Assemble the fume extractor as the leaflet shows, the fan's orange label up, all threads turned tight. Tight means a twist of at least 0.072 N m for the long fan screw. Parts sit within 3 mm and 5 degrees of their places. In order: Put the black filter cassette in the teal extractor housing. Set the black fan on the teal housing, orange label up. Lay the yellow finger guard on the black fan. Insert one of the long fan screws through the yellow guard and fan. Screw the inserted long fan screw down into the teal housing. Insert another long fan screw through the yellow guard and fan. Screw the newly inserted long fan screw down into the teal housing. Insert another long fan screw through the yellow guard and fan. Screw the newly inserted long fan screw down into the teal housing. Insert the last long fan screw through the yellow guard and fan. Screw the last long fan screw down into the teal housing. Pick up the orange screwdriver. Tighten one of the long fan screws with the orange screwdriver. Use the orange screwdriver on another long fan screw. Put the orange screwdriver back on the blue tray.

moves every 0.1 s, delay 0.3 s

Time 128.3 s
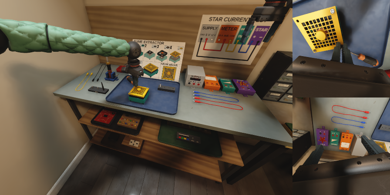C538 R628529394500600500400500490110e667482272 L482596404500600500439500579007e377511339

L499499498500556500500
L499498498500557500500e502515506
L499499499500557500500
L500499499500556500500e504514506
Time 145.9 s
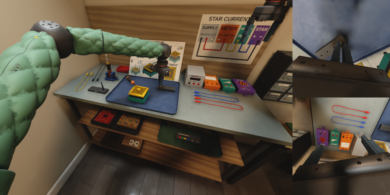C538 R627529393500600500400500490110e666482272 L524600418500600500459500591008e418517354

L479483473500452500500e485476488
L478488472500450500500e486476487
L480489472500450500500e488475486
L479490472500450500500e489475485
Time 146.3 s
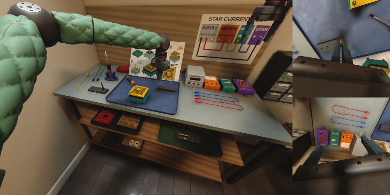C538 R627529393500600500400500490110e666482272 L519588411500600500426500567008e412506349

L479490472500451500500e490474484
L479492472500451499500e491474483
L479494471500450499500e494474482
L479496472499451500500e496475482
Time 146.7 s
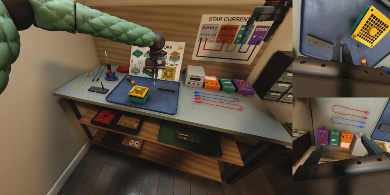C538 R628529394500600500400500490110e666482272 L511584400500600500400500500008e404492341

L479498472499451500500e499474482
L480499473500452500500e501474482
L482502476500457500500e503478484
L486508482500469500500e505488492
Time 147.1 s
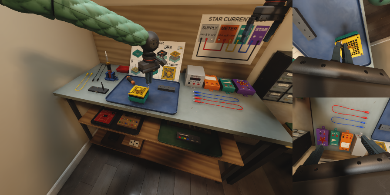C538 R628529394500600500400500490110e666482273 L502582389500600500425500434008e399479332

L491513489500481500500e507498501
L496510495500491500500e506504505
Le505505506
hold
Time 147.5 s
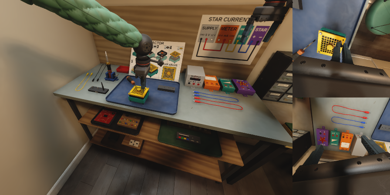C538 R628529394500600500400500490110e666482273 L495584379500600500476500403008e398468323

hold
hold
hold
L499500499
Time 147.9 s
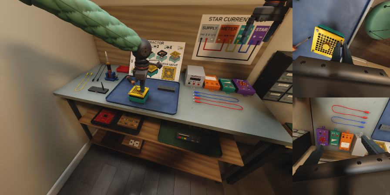C538 R628529394500600500400500490110e666482273 L494587378500600500484500401008e399467323

L500501498
L500502498
L499502499
L499504499
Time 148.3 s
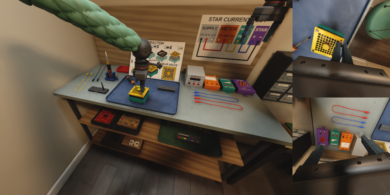C538 R628529394500600500400500490110e666482273 L494587378500600500484500401008e399468323

L499505499
L499503499
hold
hold
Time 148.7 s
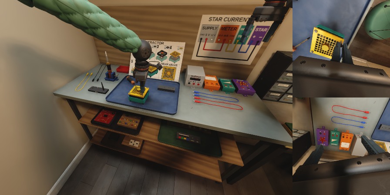C538 R628529394500600500400500490110e666482273 L494589378500600500484500401008e399468324

L499505499
L499510499
L499513499
L499510500500504500500e506510510
